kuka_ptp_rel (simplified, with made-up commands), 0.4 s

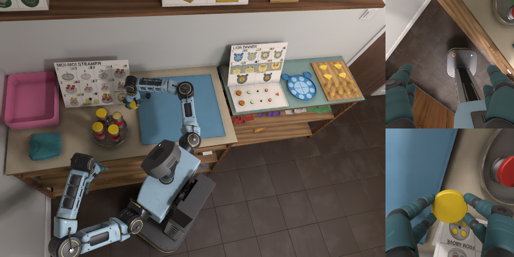R joints 107 55 -114 86 100 -81 -34, 525 -330 122, 0 -1 -100, 46 89 -1, 43, tips 19 -30 131, 19 29 131, -19 30 131, -19 -30 131. L joints 144 53 -104 119 -48 101 -24, 328 179 348, 0 0 -100, 0 -100 0, 112, tips 19 66 131, 19 -66 131, -19 -66 131, -19 66 131. Torso joints 657. Base. Camera -90 299 1607, 14 -43 -89, -83 -55 14

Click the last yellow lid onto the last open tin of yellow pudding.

R: PTP_REL {A1 3.87, A2 -13.42, A3 6.53, A4 -8.11, A5 5.09, A6 -9.47, A7 -0.64}
R: GRIP(27.6)
L: PTP_REL {A1 -0.04, A2 0.05, A3 -0.04, A4 0.06, A5 -0.06, A6 -0.05, A7 -0.01}
